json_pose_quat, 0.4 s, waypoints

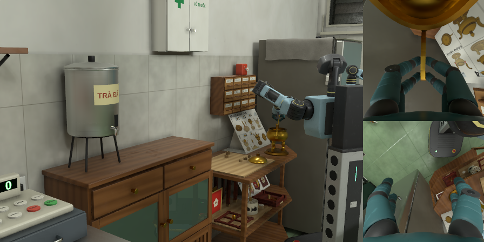R 218 -301 371, 0 0 -100, 0 100 0, 112, tips 19 -66 131, 19 66 131, -19 66 131, -19 -66 131. L 608 -39 238, 55 -46 -69, 64 77 -1, 2, tips 19 8 130, 19 -10 131, -19 -10 131, -19 10 131. Base. Camera -1698 1624 676, 92 -36 -17, -37 -93 0
{"right": {"position": [0.218, -0.301, 0.371], "rotation": [0.001, 0.000, -1.000, -0.001], "gripper": 0.112, "thumb": [0.019, -0.066, 0.131], "index": [0.019, 0.066, 0.131], "middle": [-0.019, 0.066, 0.131], "ring": [-0.019, -0.066, 0.131]}, "left": {"position": [0.608, -0.039, 0.238], "rotation": [0.368, 0.311, 0.866, -0.136], "gripper": 0.002, "thumb": [0.019, 0.008, 0.130], "index": [0.019, -0.010, 0.131], "middle": [-0.019, -0.010, 0.131], "ring": [-0.019, 0.010, 0.131]}, "base": [0.000, 0.000, 0.000]}

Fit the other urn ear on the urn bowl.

{"left": {"position": [0.608, -0.039, 0.225], "rotation": [0.367, 0.316, 0.864, -0.138], "gripper": 0.000, "thumb": [0.019, -0.005, 0.124], "index": [0.019, 0.013, 0.118], "middle": [-0.019, 0.013, 0.118], "ring": [-0.019, -0.012, 0.118]}}
